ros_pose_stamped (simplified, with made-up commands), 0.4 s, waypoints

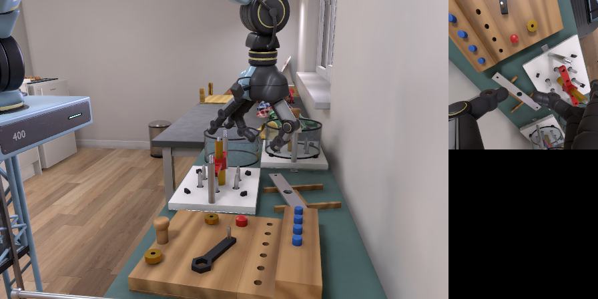R 671 90 186, -1 10 -100, -86 51 6, 43, tips 0 -40 165, 30 124 157, 0 26 160, -30 123 159. Camera 731 -689 406, -18 94 -29, 98 18 -1
pose: {position: {x: 0.6706, y: 0.0904, z: 0.1857}, orientation: {x: -0.492, y: 0.869, z: 0.044, w: 0.018}}
gripper: {position: 0.0430}
thumb: {thumb_x: 0.0000, thumb_y: -0.0400, thumb_z: 0.1647}
index: {index_x: 0.0303, index_y: 0.1243, index_z: 0.1569}
middle: {middle_x: 0.0000, middle_y: 0.0263, middle_z: 0.1599}
ring: {ring_x: -0.0303, ring_y: 0.1230, ring_z: 0.1586}

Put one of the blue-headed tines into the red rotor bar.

pose: {position: {x: 0.7085, y: 0.0495, z: 0.1679}, orientation: {x: -0.489, y: 0.872, z: 0.034, w: 0.004}}
gripper: {position: 0.0307}
thumb: {thumb_x: 0.0000, thumb_y: -0.0279, thumb_z: 0.1576}
index: {index_x: 0.0303, index_y: 0.1238, index_z: 0.1574}
middle: {middle_x: 0.0000, middle_y: 0.0253, middle_z: 0.1602}
ring: {ring_x: -0.0303, ring_y: 0.1240, ring_z: 0.1578}
